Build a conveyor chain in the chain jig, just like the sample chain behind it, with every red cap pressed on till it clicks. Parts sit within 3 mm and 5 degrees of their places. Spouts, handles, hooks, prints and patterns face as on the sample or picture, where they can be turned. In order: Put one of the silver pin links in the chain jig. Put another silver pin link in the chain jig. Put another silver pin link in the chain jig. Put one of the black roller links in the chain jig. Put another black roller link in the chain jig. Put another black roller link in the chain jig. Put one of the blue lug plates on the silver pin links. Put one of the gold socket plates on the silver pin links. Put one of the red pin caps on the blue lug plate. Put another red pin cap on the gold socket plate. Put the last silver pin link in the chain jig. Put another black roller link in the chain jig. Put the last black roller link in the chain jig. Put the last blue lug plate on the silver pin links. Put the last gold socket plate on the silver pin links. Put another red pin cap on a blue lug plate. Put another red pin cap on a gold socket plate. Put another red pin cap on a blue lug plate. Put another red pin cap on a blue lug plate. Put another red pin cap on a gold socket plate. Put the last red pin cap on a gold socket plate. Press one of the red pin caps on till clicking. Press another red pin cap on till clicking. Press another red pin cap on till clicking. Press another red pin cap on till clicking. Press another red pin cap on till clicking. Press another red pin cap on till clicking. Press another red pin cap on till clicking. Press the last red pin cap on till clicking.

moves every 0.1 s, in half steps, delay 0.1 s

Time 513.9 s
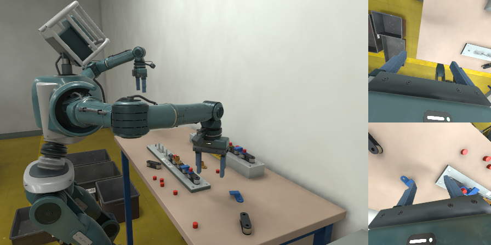C514 R525596448500600500406500535069e468535400 L438549633500600500543500410110e367518636

R548500402498480500500
R550500401498478498500
R550508401498478500500
R548514404500478500500
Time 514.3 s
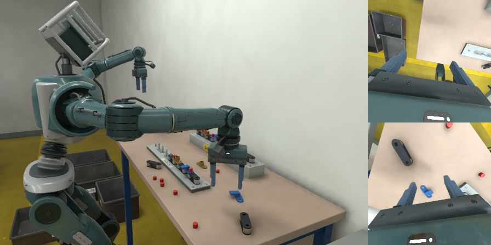C514 R535596427500600500402500521069e466535399 L438549633500600500543500410110e367518636

R543522414500480500500
R536530427500482498500
R524534454498486498500
R512534477498490500500
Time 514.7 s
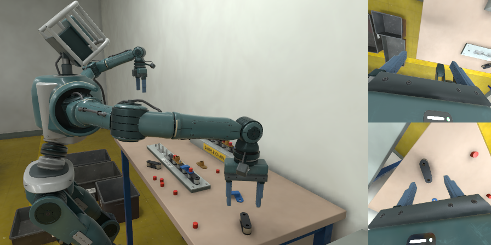C514 R542602411500600500400500508069e469537401 L438549633500600500543500410110e367518636

R505524494
R500516498500498500500
hold
hold
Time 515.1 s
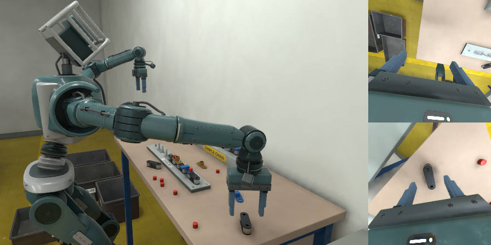C514 R543606410500600500400500506069e470537402 L438549633500600500543500410110e367518636

hold
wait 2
R500512500500500500468
R500524498502502500500
R500532498
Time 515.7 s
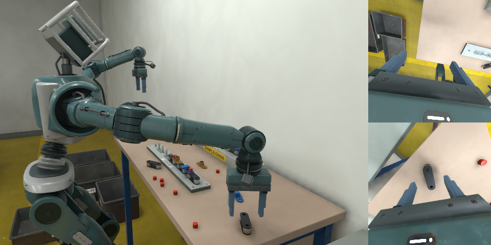C514 R543607411500600500400500506063e470538402 L438549633500600500543500410110e367518636

R500532500
R500524502
R500516500
R500508500
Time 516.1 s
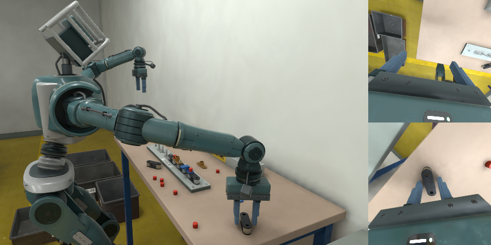C514 R543613410500600501400500507037e471539403 L438549633500600500543500410110e367518636

hold
hold
hold
R500500500500500500463
hold
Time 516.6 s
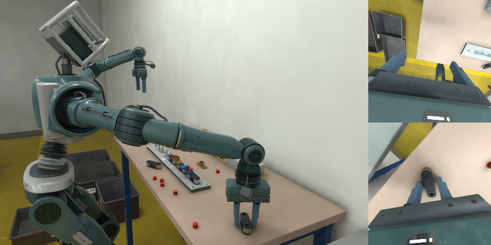C514 R543614410500600501400500507036e471539403 L438549633500600500543500410110e367518636

hold
hold
hold
hold
R500486500
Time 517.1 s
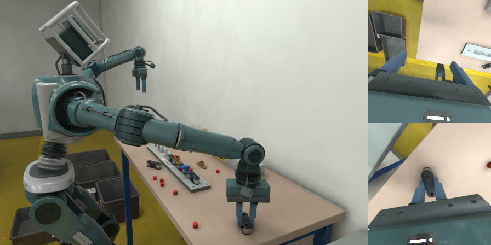C514 R543614410500600501400500507023e471539403 L438549633500600500543500410110e367518636

R500462502
R494440519500498500500e487480491
R480428544500494500500e481480484
R467434567500492500500e476482482
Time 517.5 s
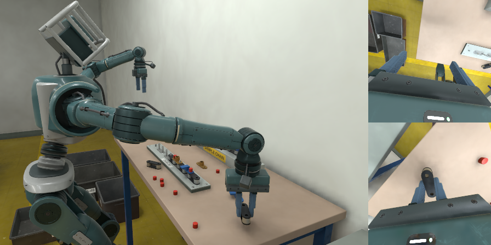C514 R541603415500600501400500505023e468536401 L438549633500600500543500410110e367518636

R459452584500490500500e483492485
R454472592500490500500e489496491
R454486594500490500500
R452494596500490502500
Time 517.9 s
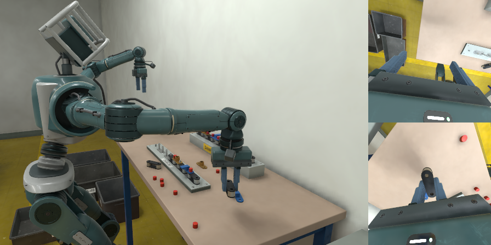C514 R532596433501600500400501497023e465535398 L438549633500600500543500410110e367518636

R452498598500490502500
R452498598500490500500
R452500598502488500500
R452500598502488500500e526482528
